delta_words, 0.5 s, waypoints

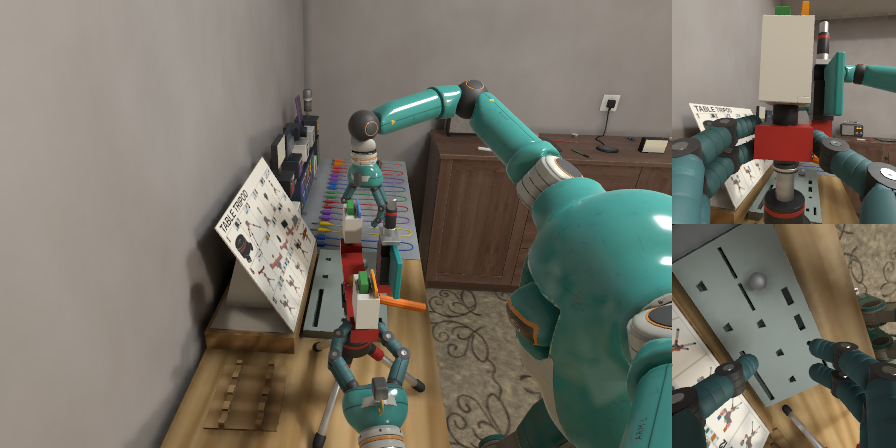R 82 519 1011, 6 100 -3, 88 -7 -46, 42, tips 0 -30 145, 12 29 147, -12 29 147. L 49 472 532, -11 -34 93, 99 1 11, 35, tips 0 27 145, 12 -26 146, -12 -25 146. Base. Camera 747, 1 47 88, 100 -1 0

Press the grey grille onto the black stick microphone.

R left 1 down 91 away 70 cw 6 tipleft 1 open 1t500500500i500500500m500500500 L left 1 down 1 away 1 tipaway 0 close 15t500465484i500528489m500529487 B500500500
